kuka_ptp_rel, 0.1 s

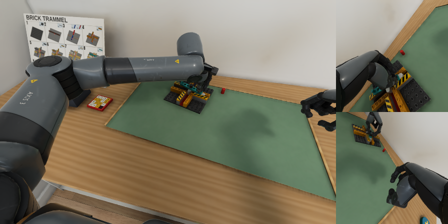R joints 26 121 -25 128 114 -37 4, 501 -334 123, 0 0 -100, 90 43 0, 8, tips 17 29 108, 25 63 109, 6 44 75, -13 40 66. L joints 78 47 -72 100 60 -62 51, 646 1 74, 0 0 -100, -91 42 0, 15, tips 17 -31 124, 25 -61 124, 6 -62 125, -14 -42 57. Torso joints 503. Base. Camera 128 19 457, 66 16 -73, 24 -97 0

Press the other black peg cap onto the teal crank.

R: PTP_REL {A1 -0.07, A2 -0.17, A3 0.03, A4 -0.12, A5 -0.10, A6 -0.08, A7 -0.02}
R: GRIP(8.0)
L: PTP_REL {A1 0.83, A2 -1.59, A3 -0.13, A4 -2.80, A5 0.92, A6 -0.16, A7 -1.46}
L: GRIP(19.4)
L: SET_ring({ring_x -0.1, ring_y 1.0, ring_z 5.1})
